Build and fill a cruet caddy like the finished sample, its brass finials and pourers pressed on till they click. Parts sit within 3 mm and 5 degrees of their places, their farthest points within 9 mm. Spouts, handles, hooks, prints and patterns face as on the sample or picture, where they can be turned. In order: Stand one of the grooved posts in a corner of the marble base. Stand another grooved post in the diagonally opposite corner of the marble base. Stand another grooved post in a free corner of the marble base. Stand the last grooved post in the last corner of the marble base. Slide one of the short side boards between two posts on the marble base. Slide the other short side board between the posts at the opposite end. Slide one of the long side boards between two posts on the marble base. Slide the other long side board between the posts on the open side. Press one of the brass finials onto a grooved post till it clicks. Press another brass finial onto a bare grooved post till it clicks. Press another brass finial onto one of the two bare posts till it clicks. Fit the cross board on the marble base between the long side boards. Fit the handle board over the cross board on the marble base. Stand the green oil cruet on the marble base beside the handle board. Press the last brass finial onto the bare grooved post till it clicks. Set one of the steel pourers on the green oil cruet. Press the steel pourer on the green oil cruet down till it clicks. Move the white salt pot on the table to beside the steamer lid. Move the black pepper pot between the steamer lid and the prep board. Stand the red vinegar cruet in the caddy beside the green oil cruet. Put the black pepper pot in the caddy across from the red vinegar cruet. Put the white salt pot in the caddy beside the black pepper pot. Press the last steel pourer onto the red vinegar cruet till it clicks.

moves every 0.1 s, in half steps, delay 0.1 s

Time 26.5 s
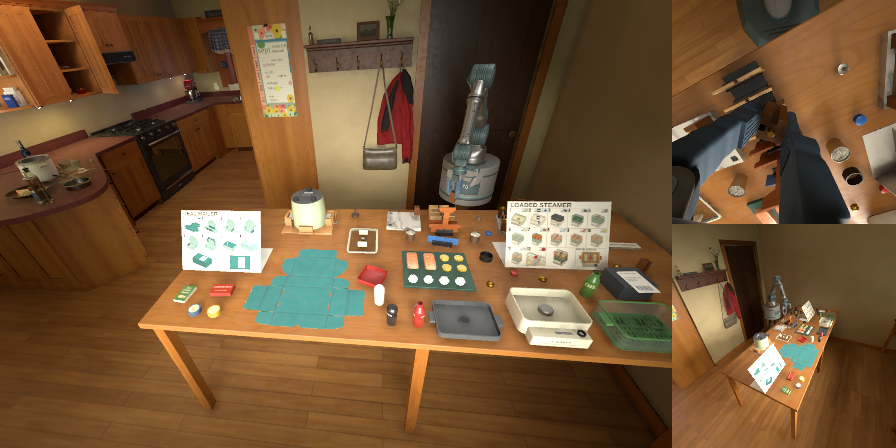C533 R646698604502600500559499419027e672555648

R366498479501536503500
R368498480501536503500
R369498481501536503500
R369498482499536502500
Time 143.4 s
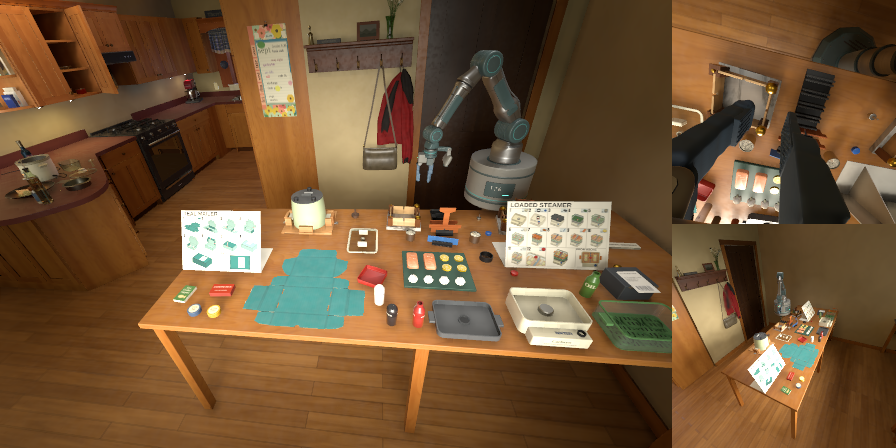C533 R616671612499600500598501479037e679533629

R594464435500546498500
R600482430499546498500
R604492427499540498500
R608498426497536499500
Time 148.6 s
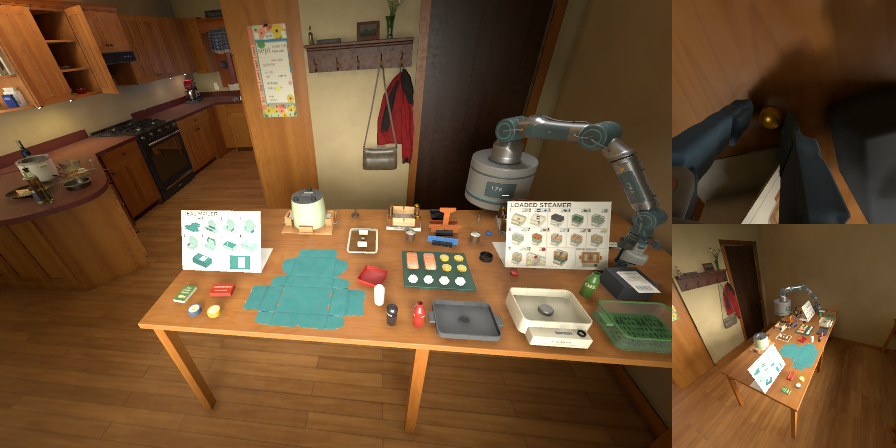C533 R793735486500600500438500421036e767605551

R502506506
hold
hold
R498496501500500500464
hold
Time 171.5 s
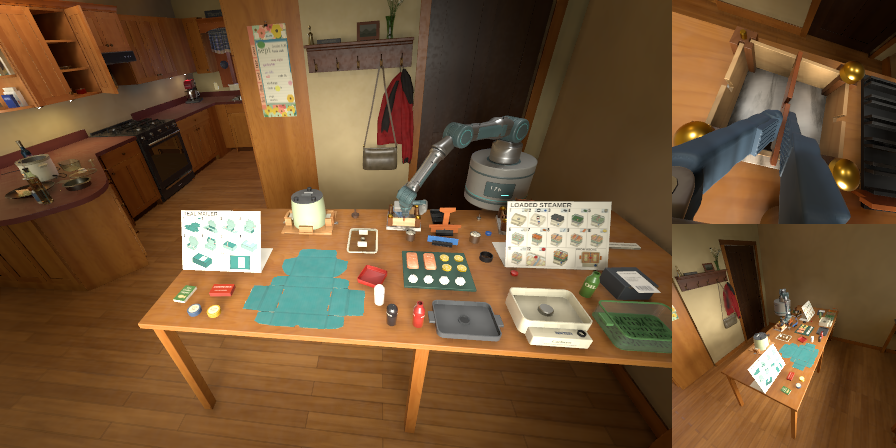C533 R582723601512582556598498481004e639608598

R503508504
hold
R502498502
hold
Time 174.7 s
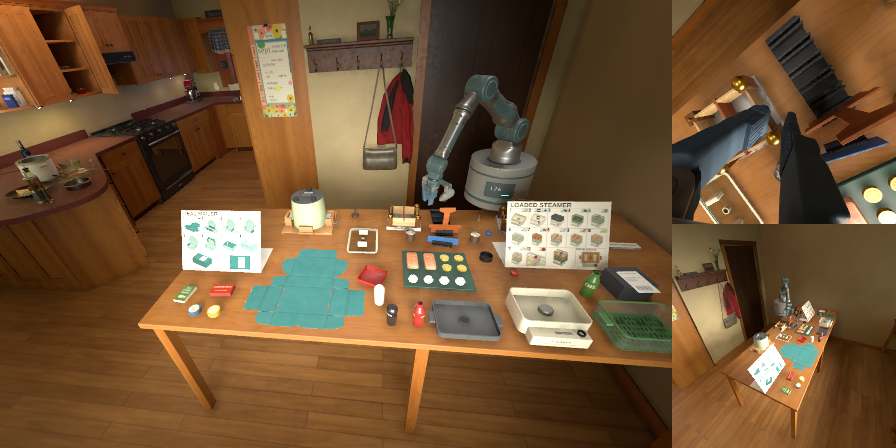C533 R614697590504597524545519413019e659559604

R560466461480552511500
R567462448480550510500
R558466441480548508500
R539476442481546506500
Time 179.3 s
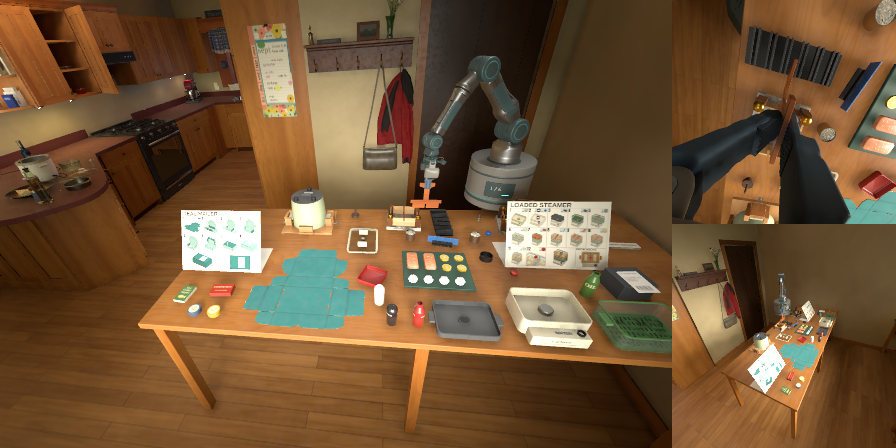C533 R609681605501600499483499401005e666543625

R393494505500504502500
R415506501
R441516501
R472522501
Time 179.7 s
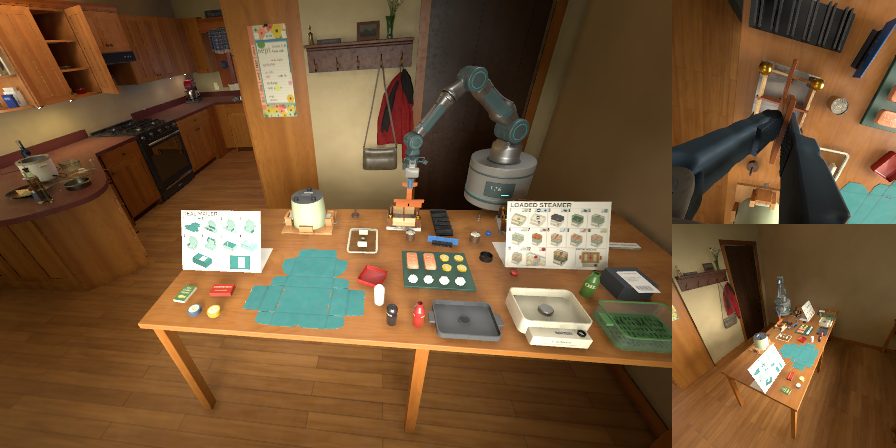C533 R585682607501600499481500402005e653555626

R494520501
R502510500
hold
hold
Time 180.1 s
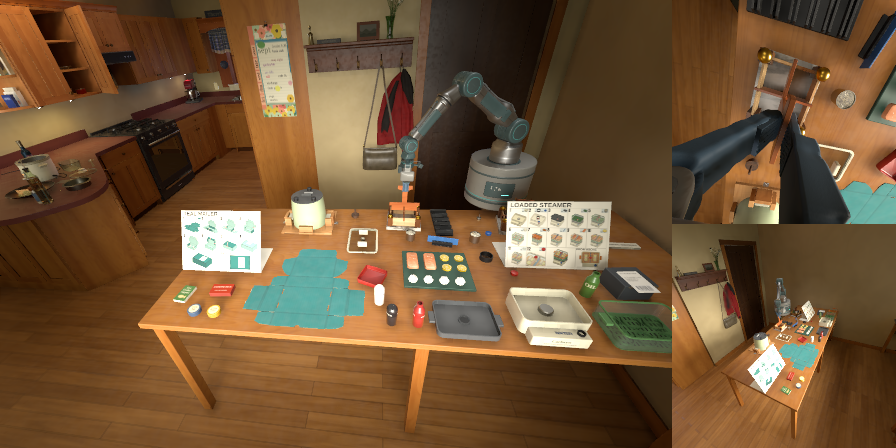C533 R582685607500600499481499402005e652557625

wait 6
R504498501
R506502499498502500500
R506506497
R504508497
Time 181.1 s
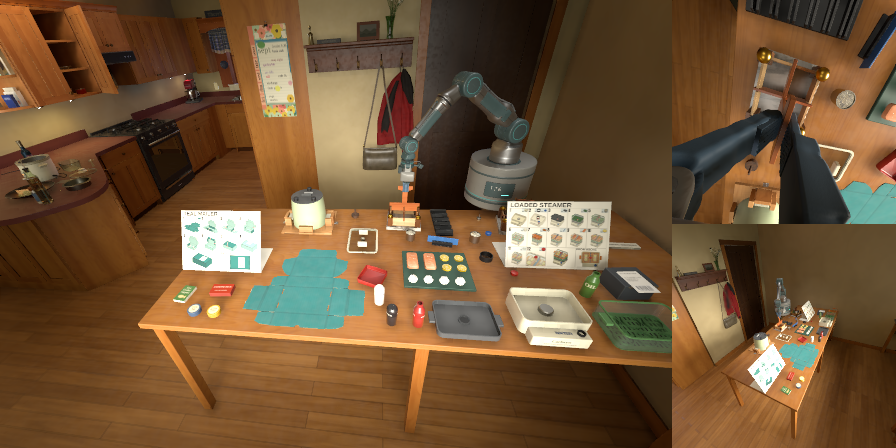C533 R583686606500600499481499402005e652557625

R502508500
R500506502500500498500
R500506502
R500508502500500498500
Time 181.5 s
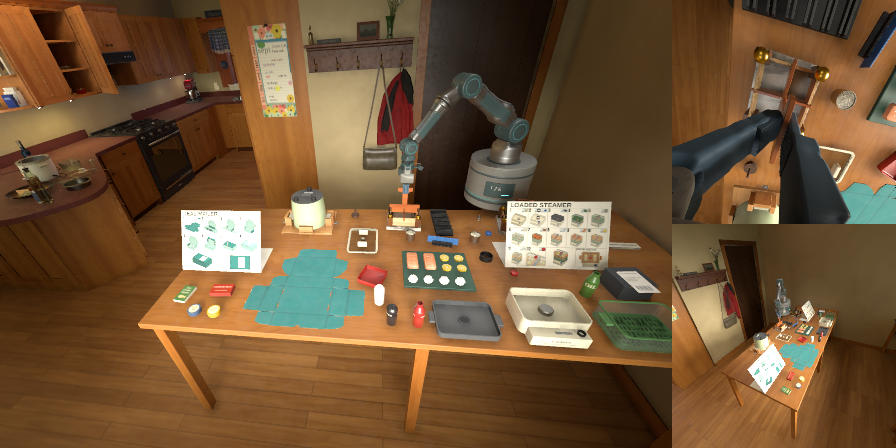C533 R583688606501600498480499402005e651559625

R500508502500500498500
R502508502499500496500
R502510502
R502512502
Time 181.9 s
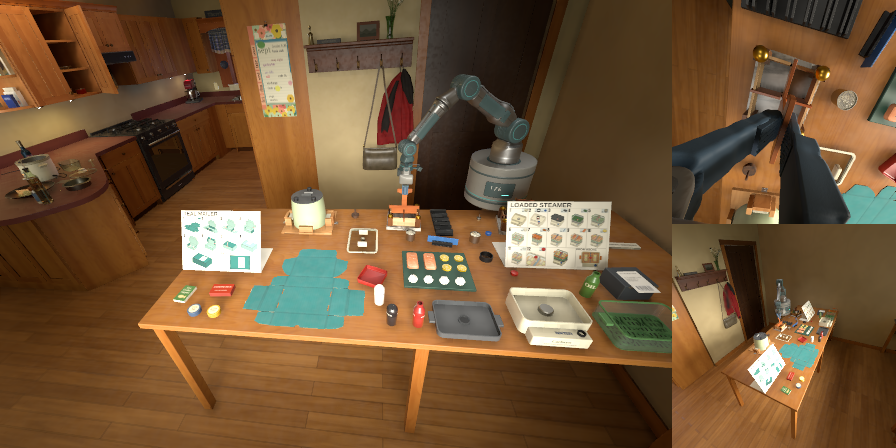C533 R582689606502600498480498402005e649560625

R504512501
R504512501
R503510504
hold
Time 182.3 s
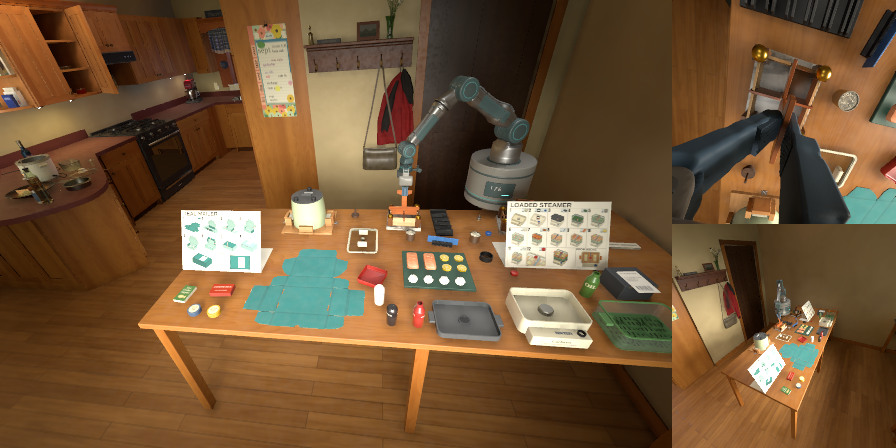C533 R582692606502600498480498402005e648562625

R502506502500500502500
R506506501501500506500
R508506500501500506500
R508506500
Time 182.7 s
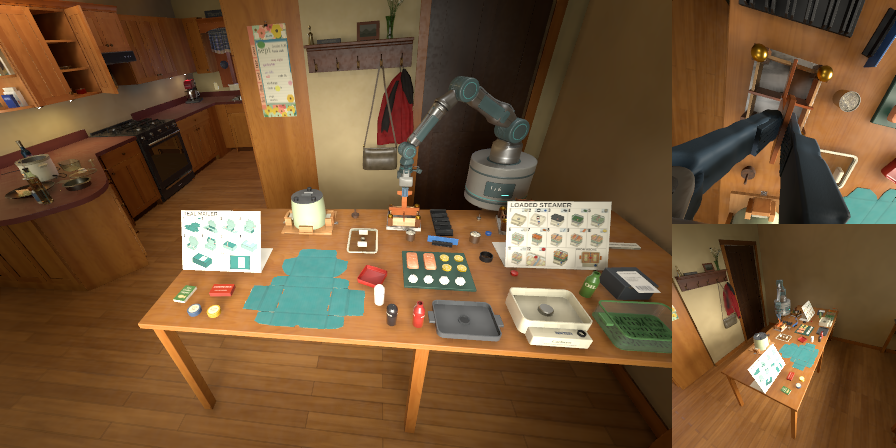C533 R582693606501600498480498402005e648562625

R508506500500500502500
R506508501
R504510501
R502512502
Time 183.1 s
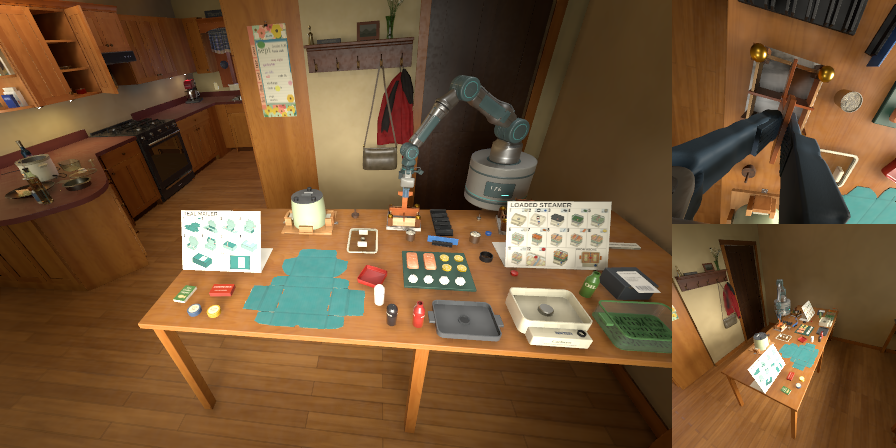C533 R583694606499600498480498402005e649561624

R502512502
R504514501
R504514501
R502512502
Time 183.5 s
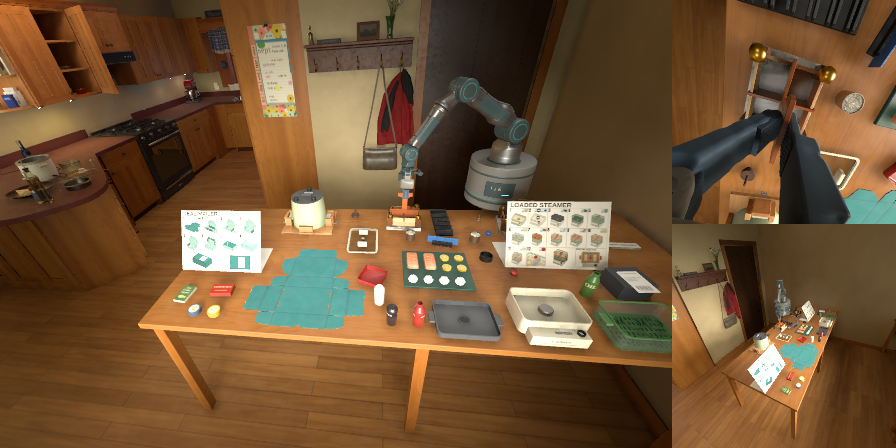C533 R583696606499600498480498402005e648563624

R502512500
R502512500
R504512501
R502512502
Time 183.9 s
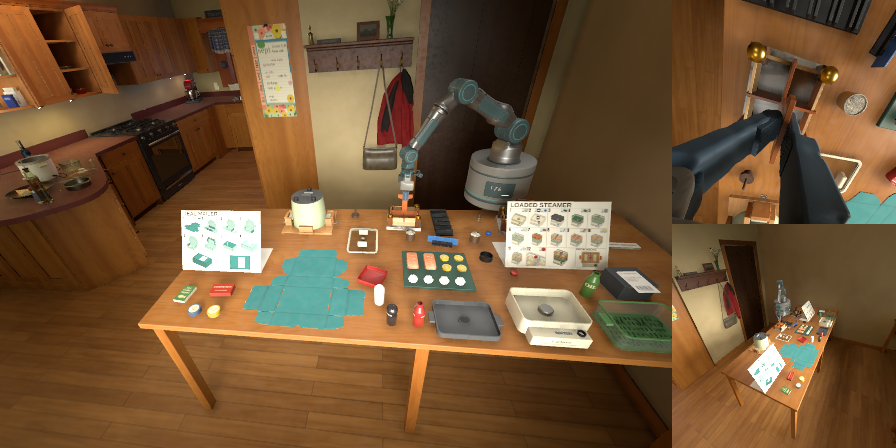C533 R583698606500600498480498402005e647564624

R502512502
R502514502
R502512502
R502496502
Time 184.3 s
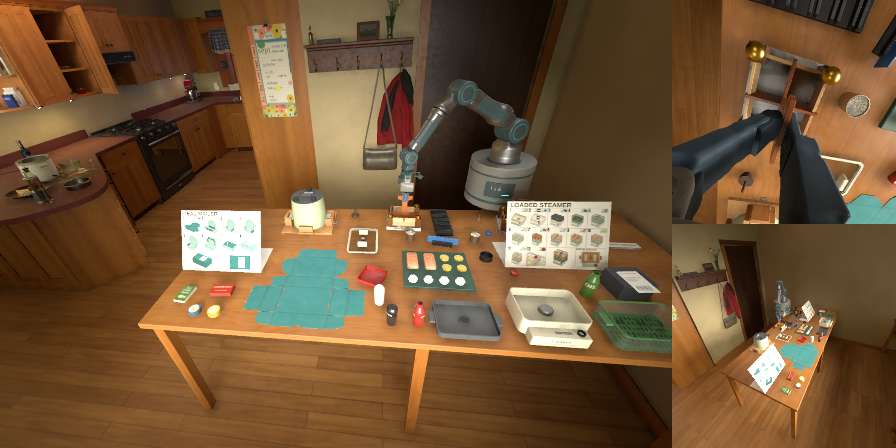C533 R583700606499600498480498402005e646565624

hold
hold
hold
hold
hold
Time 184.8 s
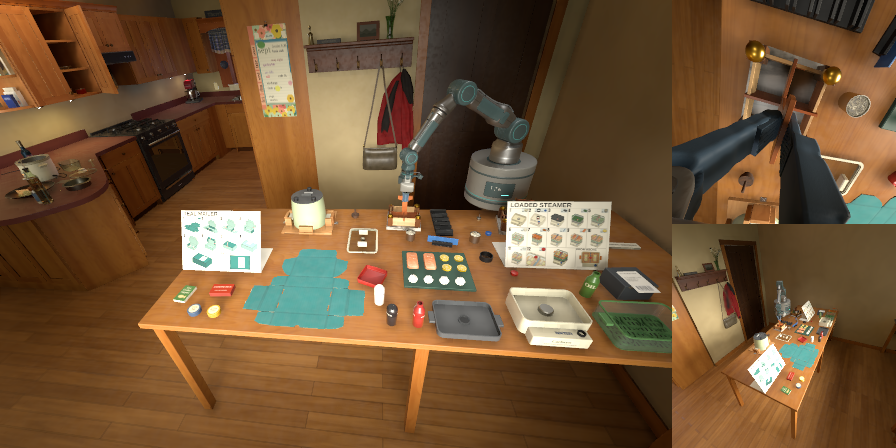C533 R583700606499600498480498402005e646565624

R502500502
R502504502
R502506502
R502510502
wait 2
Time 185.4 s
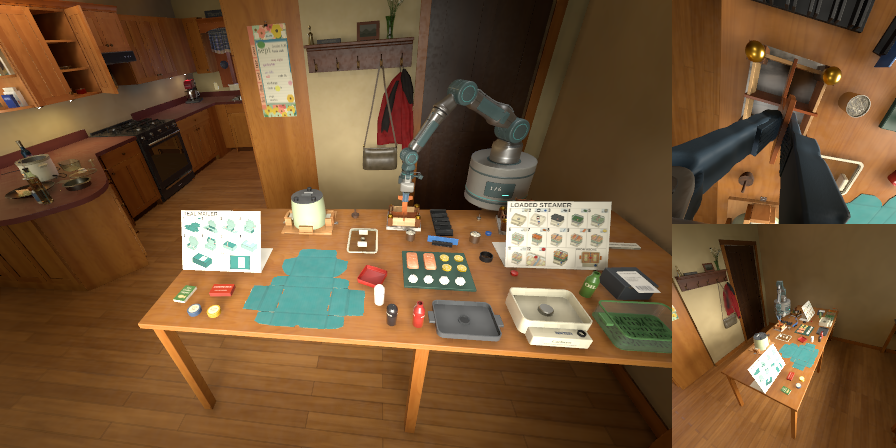C533 R583700606499600498480498402005e646565624

R502504502
R502498502500500500510
hold
hold
hold
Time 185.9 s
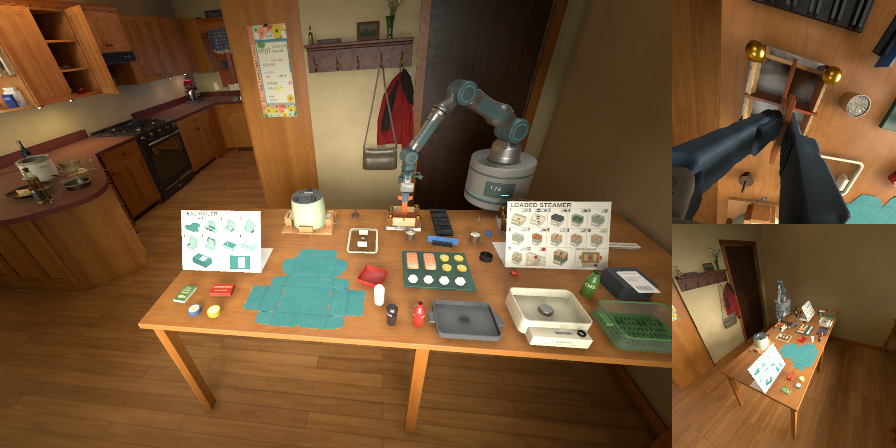C533 R583700606499600498480498402011e646565624

hold
hold
hold
R502476500
R503458495
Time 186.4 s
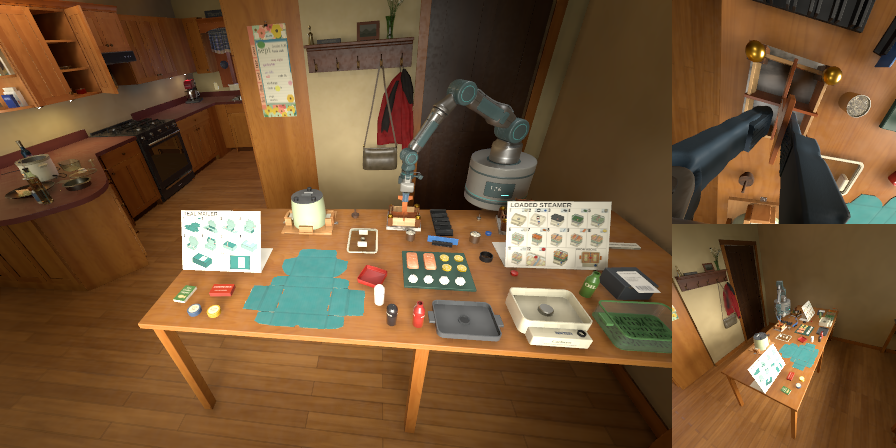C533 R583700606499600498480498402016e646565624

R509444486
R520446478500496500500
R528462468500484500500
R535482459500470500503
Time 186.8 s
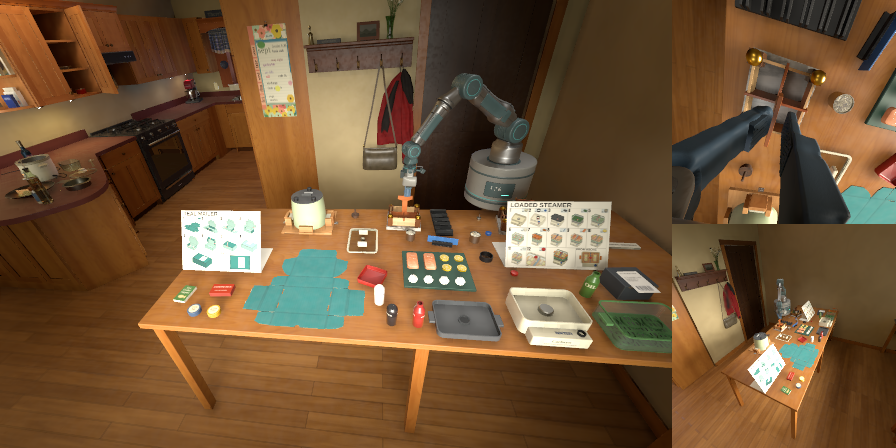C533 R586689601499600498485498401016e652558622

R542496447502454500500
R551500437502442502505
R562502426500436502500
R568502419500436500500
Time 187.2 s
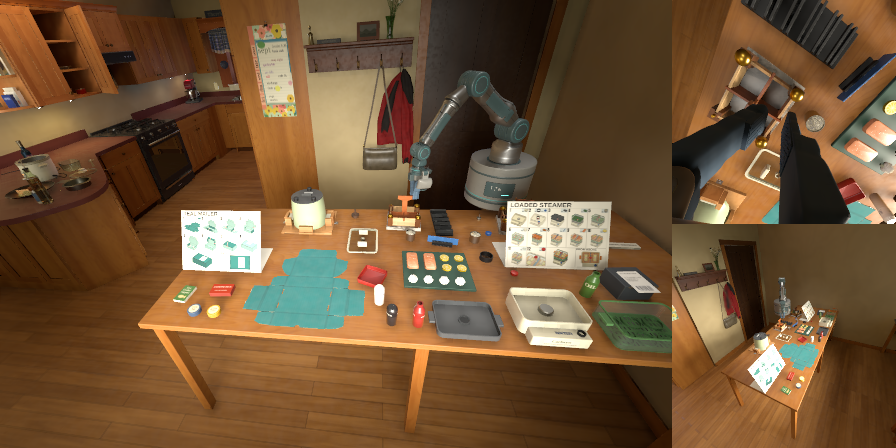C533 R596690588498600499524499403022e657555615

R570502416500436500500
R570504415500436500504
R569502414500436500500
R570502414500436500500
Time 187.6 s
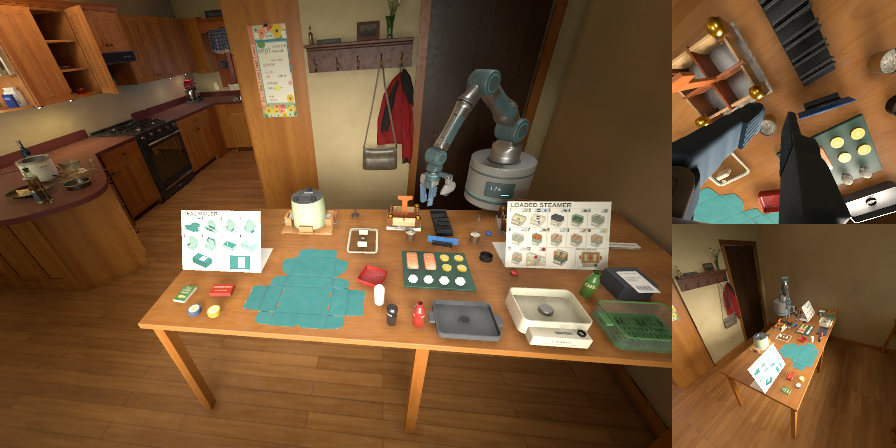C533 R609691573499600499561500421026e662554607

R570502412500436500500
R570502414500436500504
R570502415500436500500
R570502416500436500500
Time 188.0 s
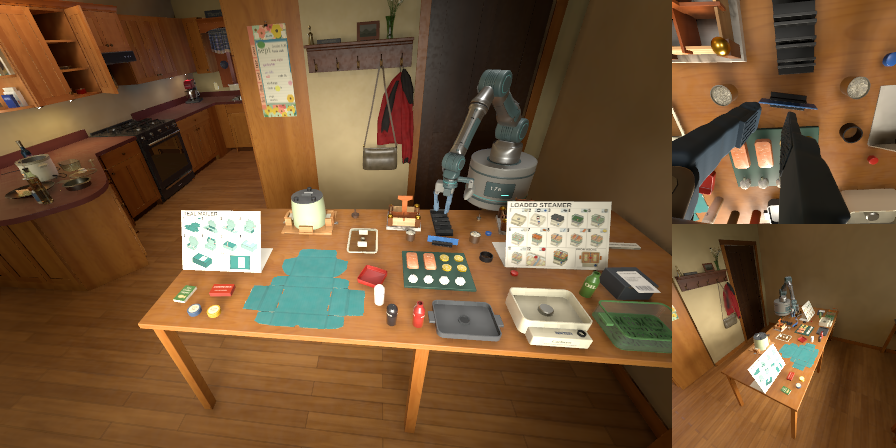C533 R623692554499600499590501457030e669554596

R571504415500436500500
R570504414499436498504
R570502415500436498500
R569502414500436500500
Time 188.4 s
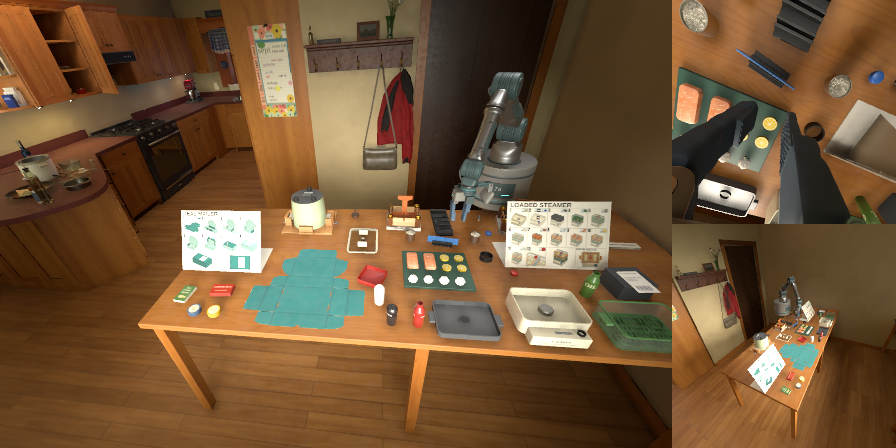C533 R637693536499600500600501503034e677556586

R570502416500436500500
R569504414500436500504
R569502415500436500500
R571504416500436500500
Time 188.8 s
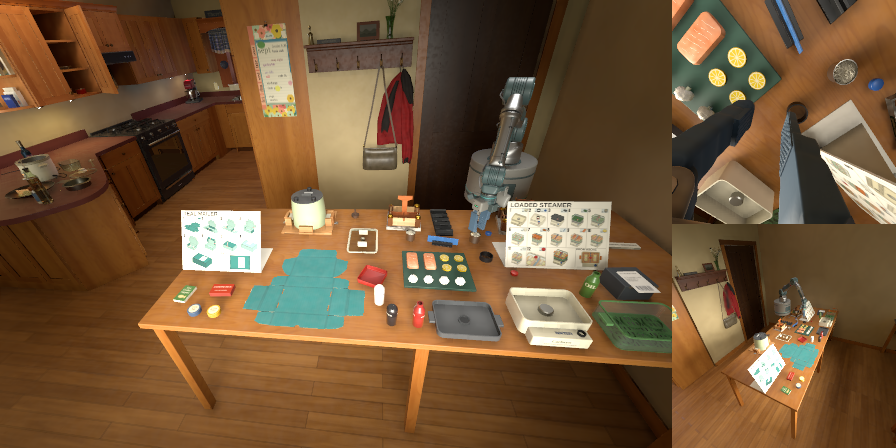C533 R653694516499600500585501553038e687561573

R567502419498436499500
R563502425498436499504
R560500433500436500500
R559502439500436500500
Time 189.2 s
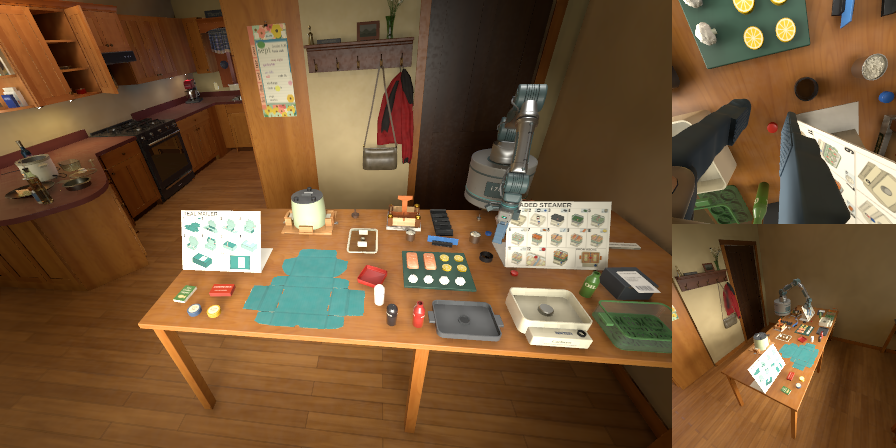C533 R667695499499600500551500586042e695567565

R555500444500436500500
R553502448499438498504
R568502441497442499500
R583504433498448500500
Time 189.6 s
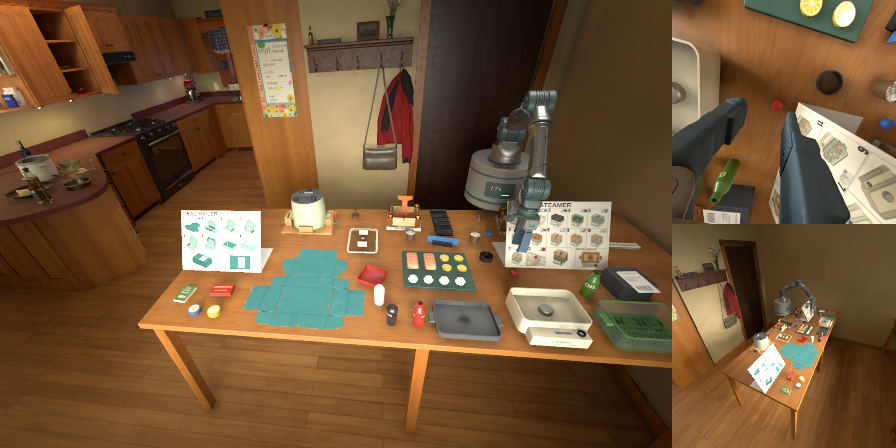C533 R679696487500600500508500600046e702573559

R598502428500448500500
R605504429500446500504
R608504435498442500500
R608504443498438500500
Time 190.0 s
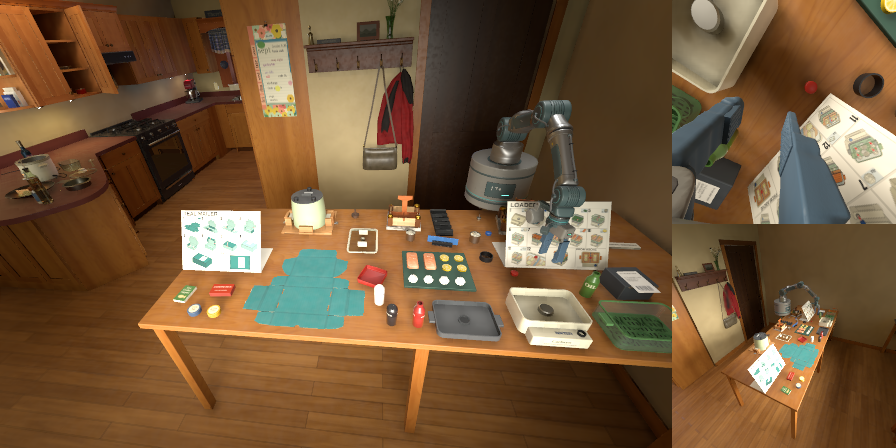C533 R698697474499600501474499596050e711579554

R607502451500436500500
R604502456500436500504
R593502461498438499500
R576504469500442497500
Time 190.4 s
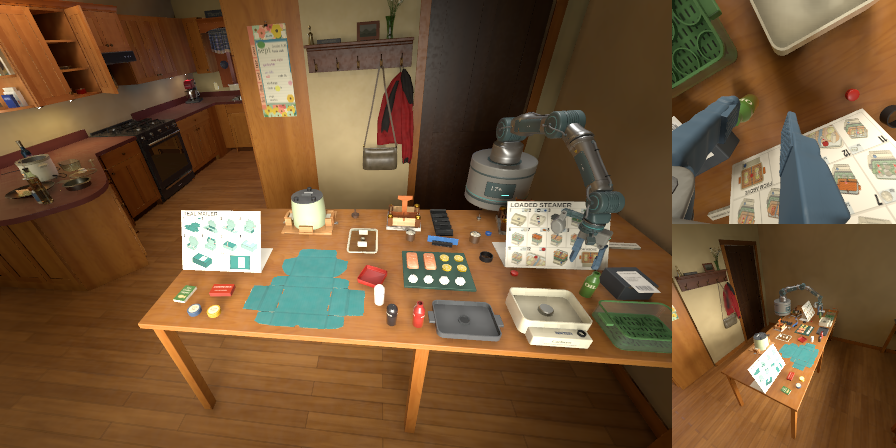C533 R720698463499600501433499574054e723589548

R558512476499460499500
R546522481499480498500
R527526490
R509524499499498498500
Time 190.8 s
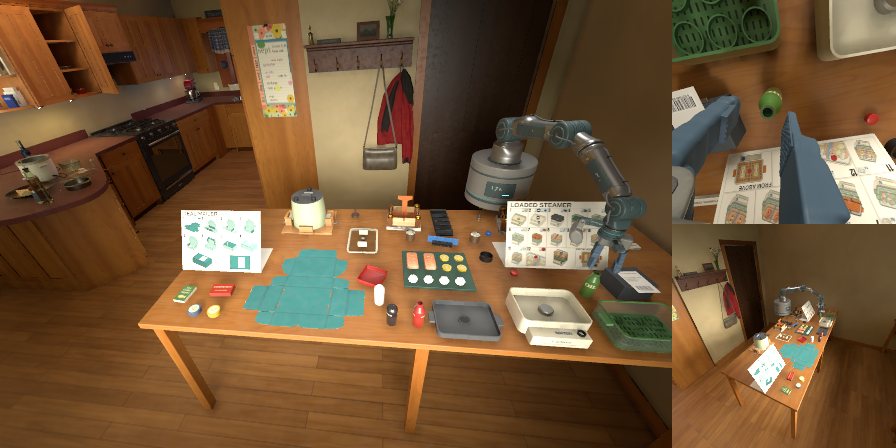C533 R733703457500600501416499555054e731601545

R498512504
hold
hold
hold
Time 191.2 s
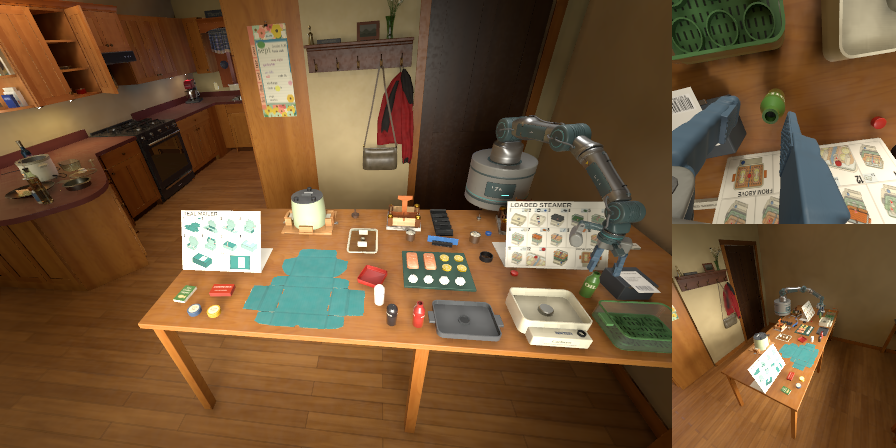C533 R733705457500600500416500555054e731602545

hold
hold
R498496504
R496496505
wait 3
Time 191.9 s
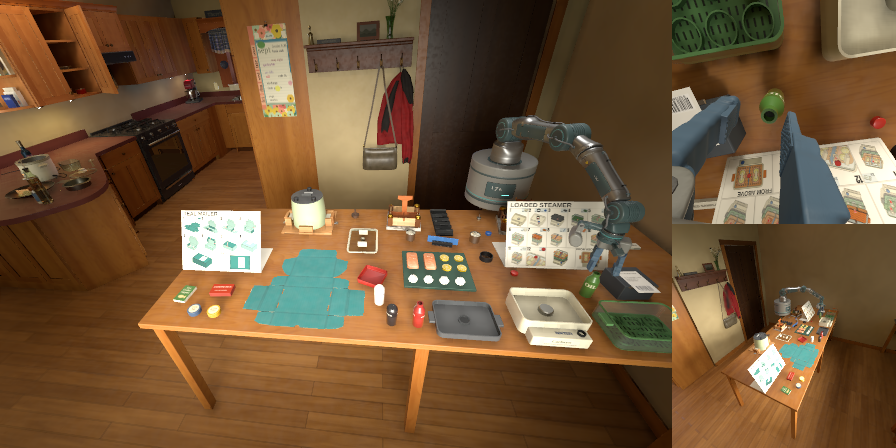C533 R732705457500600500416500555054e731601545

R498510508
R496524512
R495540511
R496546505
R499548503
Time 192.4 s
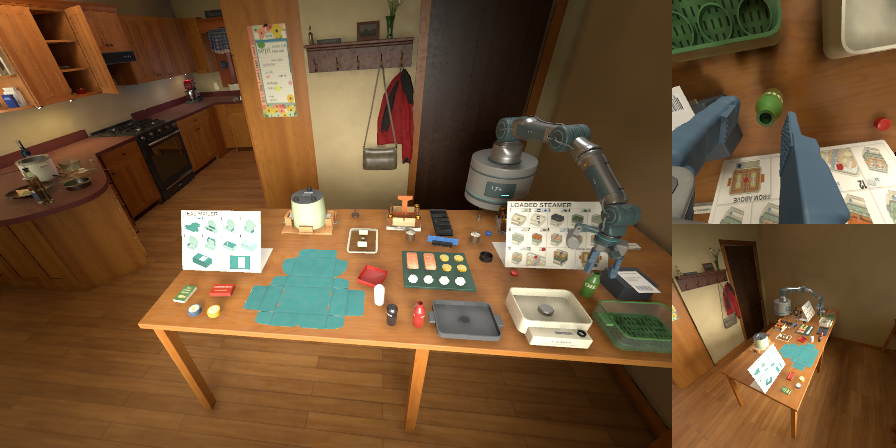C533 R732710459500600500416500555054e730603545

R501538502498500501494
R502528503
R504516502
hold
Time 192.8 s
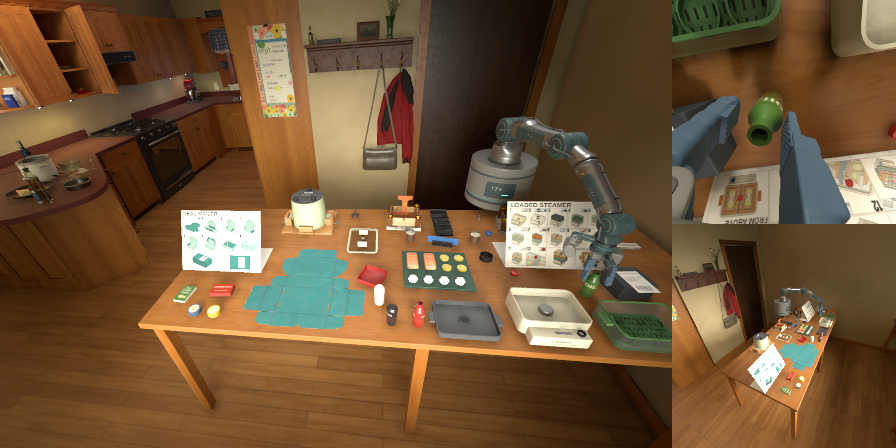C533 R732719458500600500416500555051e731610544

R499498503
hold
R498498504500500500460
R499498503500500500460
